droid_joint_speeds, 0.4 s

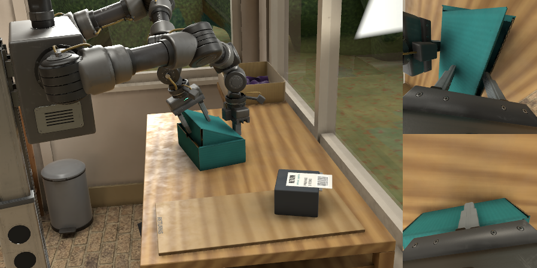R joints 96 -10 -125 57 -62 24 -20, 605 -16 44, 0 -1 -100, 1 -100 1, 0. L joints 109 -5 -117 113 -67 -13 116, 479 11 114, 39 0 -92, -92 0 -39, 63. Torso joints 787. Base. Camera 5 -1458 697, 29 88 -37, 94 -33 -6

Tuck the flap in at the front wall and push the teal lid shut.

[0.00, 0.01, 0.00, 0.01, 0.00, -0.01, 0.01, 1.00, -0.07, 0.13, 0.07, -0.25, 0.14, 0.59, -0.38, 0.23, 0.003, 0.000, 0.000, 0.000]
